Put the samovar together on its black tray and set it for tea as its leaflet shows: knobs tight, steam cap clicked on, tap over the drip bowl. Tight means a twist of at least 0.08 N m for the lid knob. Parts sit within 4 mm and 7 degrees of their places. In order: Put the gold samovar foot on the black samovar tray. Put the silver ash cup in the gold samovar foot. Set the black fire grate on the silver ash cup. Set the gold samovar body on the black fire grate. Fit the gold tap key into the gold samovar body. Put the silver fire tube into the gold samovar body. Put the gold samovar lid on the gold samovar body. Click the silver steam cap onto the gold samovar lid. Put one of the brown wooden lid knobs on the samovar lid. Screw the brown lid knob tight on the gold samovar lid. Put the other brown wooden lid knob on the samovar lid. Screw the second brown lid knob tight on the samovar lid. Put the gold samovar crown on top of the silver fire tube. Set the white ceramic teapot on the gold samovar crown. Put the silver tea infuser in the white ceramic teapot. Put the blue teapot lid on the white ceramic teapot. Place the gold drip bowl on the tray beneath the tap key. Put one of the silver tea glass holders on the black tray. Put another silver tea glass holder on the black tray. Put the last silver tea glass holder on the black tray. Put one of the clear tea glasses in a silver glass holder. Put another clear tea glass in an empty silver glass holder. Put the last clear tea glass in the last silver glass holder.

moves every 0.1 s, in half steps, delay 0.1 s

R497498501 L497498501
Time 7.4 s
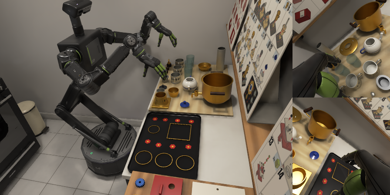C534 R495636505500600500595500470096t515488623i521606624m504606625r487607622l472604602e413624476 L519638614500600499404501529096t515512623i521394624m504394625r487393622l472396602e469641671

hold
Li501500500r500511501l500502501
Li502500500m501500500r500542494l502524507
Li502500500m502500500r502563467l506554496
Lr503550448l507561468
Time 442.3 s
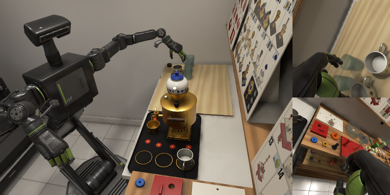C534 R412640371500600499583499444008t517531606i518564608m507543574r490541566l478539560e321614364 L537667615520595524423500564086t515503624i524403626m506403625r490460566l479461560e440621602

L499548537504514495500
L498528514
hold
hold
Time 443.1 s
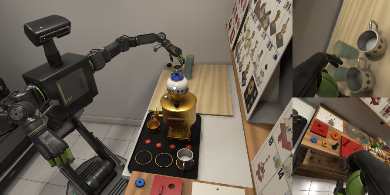C534 R412640371500600500583499444008t517531606i518564608m507543574r490541566l478539560e321613364 L538676622524594524428500570086t515503624i524403626m506403625r490460566l479461560e443623601

L495542496e493516501
L497546497500498500500
L499538497
L501524498
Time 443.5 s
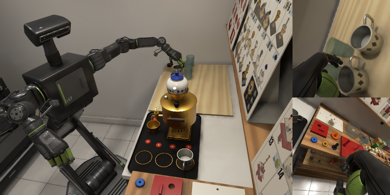C534 R412640372500600499583499444008t517531606i518564608m507543574r490541566l478539560e321614364 L537686622523594526426500568086t515503624i524403626m506403625r490460566l479461560e443625601

L499510497
hold
L498498499
Lt500495500i499505500m500505500
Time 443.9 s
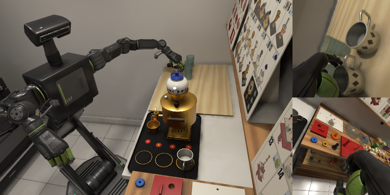C534 R412640371500600499583499444008t517531606i518564608m507543574r490541566l478539560e321614364 L537689622523594526426500568086t515503624i524403626m506403625r490460566l479461560e443626601

hold
Lt500495500i500504500m500505500
Lt500495500i500504500m500505500
Lt500495500i500504500m500505500
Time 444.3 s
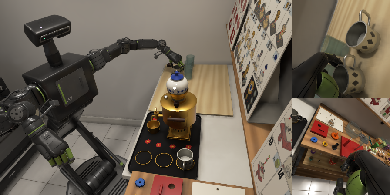C534 R412640371500600499583499444008t517531606i518564608m507543574r490541566l478539560e321614364 L537689622523594526426500568075t515498624i524408626m506408625r490460566l479461560e444626601

Lt500495500i500504500m500505500
Lt500495500i500504500m500505500
Lt500496500i500504500m500505500
Lt501500500i500499500m500501500
Lt500493500i500502500m500503499r500500499l500500499
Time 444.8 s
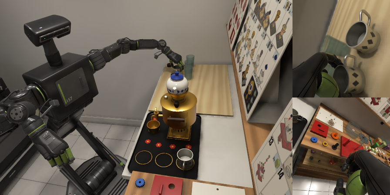C534 R412640371500600499583499444008t517531606i518564608m507543574r490541566l478539560e321614364 L537689622523594526426500568067t515494624i524412626m506413626r490460566l479461560e444626601

Lt501486500i500505500m500506499r500500497l500500497
Lt501481499i499509500m500508499l501500497
Lr500500497
Lt501482499i499509500m500510499r500500497l501499497
Lr500500497
Lr500500497l500500498
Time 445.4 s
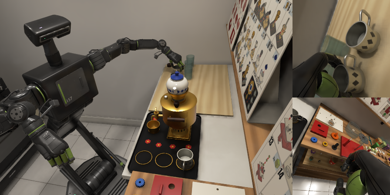C534 R412640371500600499583499444008t517531606i518564608m507543574r490541566l478539560e321614364 L537689622523594526426500568063t515492625i524413625m506414625r490460562l479461555e443626601

Lr500500497l500500498
hold
hold
L500498496r499499498l500499498
L501498494
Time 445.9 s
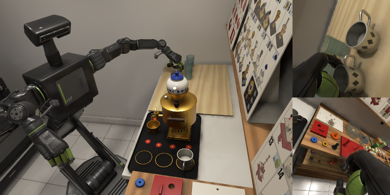C534 R412640371500600499583499444008t517531606i518564608m507543574r490541566l478539560e321614364 L537689622523594526426500568063t515492625i524413626m506414625r490460558l479460553e443626601

L501498494
Lt501482498r500499499l500499499
hold
L499498497
L499492497r500498499
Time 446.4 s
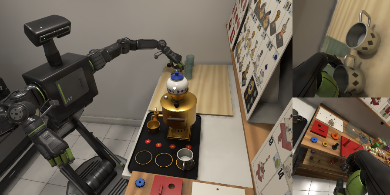C534 R412640371500600499583499444008t517531606i518564608m507543574r490541566l478539560e321614364 L538689621523594526426500568063t515492624i523414626m506414625r490459557l478459551e443626601

L499474497
L495454491
L484434473
L470424454
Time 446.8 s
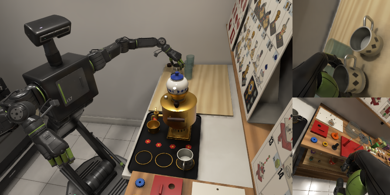C534 R412640371500600499583500444008t517531606i518564608m507543574r490541566l478539560e321614364 L536680619523594525427500568063t515492624i524413626m506414625r490457556l478458551e439624603

L457432435
L448448420
L447458413
L447464408
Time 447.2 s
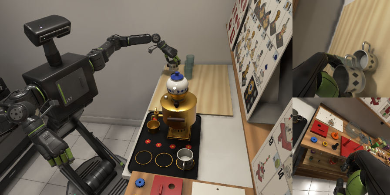C534 R412640371500600500583499444008t517531606i518564608m507543574r490541566l478539560e321614364 L526668603523594526426500568063t515492624i524413626m506414625r490457556l478458551e424620607

L453466405e454488506
L456466402e468490503
L463466400e483488503
L470466399e496486500
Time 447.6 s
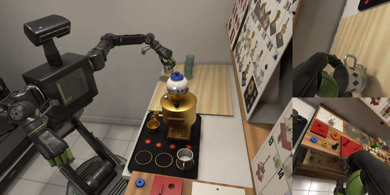C534 R412640371500600499583499444008t517531606i518564608m507543574r490541566l478539560e321613364 L516661583524594526426500568063t515492624i524413626m506414625r490457556l478458551e417617608

L476464397e512486499
L478464396e522492499
L480464397
L482462398500502500500
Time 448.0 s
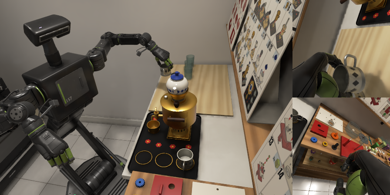C534 R412639371500600499583499444008t517531606i518564608m507543574r490541566l478539560e321613364 L511654561524594525427500568063t515492624i524413626m506414625r490457556l478458551e421614607

L481460400
L479458399
L480458402e579508480
L480456402
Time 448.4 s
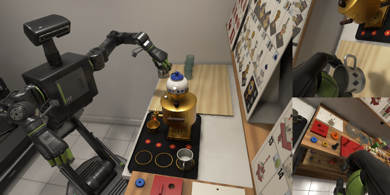C534 R412640371500600499583499444008t517531606i518564608m507543574r490541566l478539560e321613364 L507645540524594525427500569063t515492624i524413626m506414625r490457556l478458551e435614604

L478452403
L472454405
L466454408
L459452410
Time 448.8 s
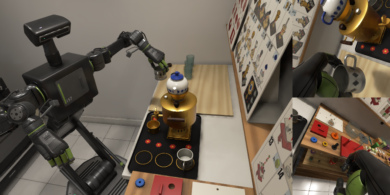C534 R412640371500600499583499444008t517531606i518564608m507543574r490541566l478539560e321613364 L501636519524594525427500569063t515492624i524413626m506414625r490457556l478458551e457614594

L454452412t500482499i500509500
L450452414
L449456414e586468390
L450464410e571454389
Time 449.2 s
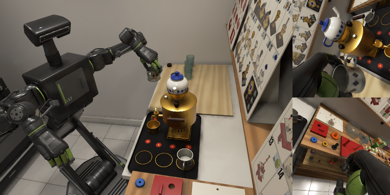C534 R412640371500600499583500444008t517531606i518564608m507543574r490541566l478539560e321613364 L490626500523594525427500569063t514492624i524414626m506414625r490457556l478458551e477610573

L454478407e552442392
L458494403501502498500e535432397
L465514401e521432404
L471530404e510438408
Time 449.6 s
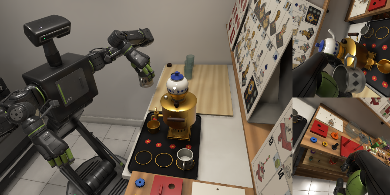C534 R412640371500600500583500444008t517531606i518564608m507543574r490541566l478539560e321613364 L482625479524594526428500569063t514492625i524414626m506414625r490457556l478458551e486597550

L478540407e508458409
L486548408e510488404
L495554408e511510406
Re497494501 L505560410e509522412
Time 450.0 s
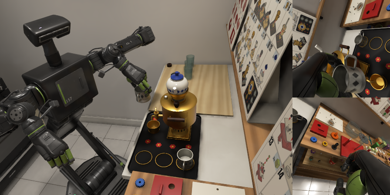C534 R412640371500600500583500444008t517531606i518564608m507543574r490541566l478539560e321614364 L478635458524594526428500569063t514492625i524414626m506414625r490457556l478458551e487592530

L515562417e505528424
L522566420
L531566426497502501500
L536568429
